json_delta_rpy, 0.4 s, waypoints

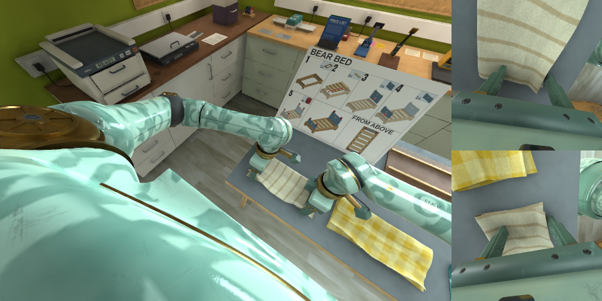R 381 -81 20, -1 0 -100, -100 1 1, 75. L 385 109 20, -1 1 -100, -100 0 1, 75. Base. Head 37 56. Camera 97 43 545, 44 34 -83, 60 -80 0

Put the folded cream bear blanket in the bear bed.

{"right": {"position": {"x": -87.5, "y": -2.3, "z": 10.7}}, "left": {"position": {"x": -87.0, "y": 0.0, "z": 9.8}, "rotation": {"roll": 0.3, "pitch": 0.2, "yaw": -0.5}}, "base": {"forward": 0.0, "left": 0.1, "turn_left": 0.0}}
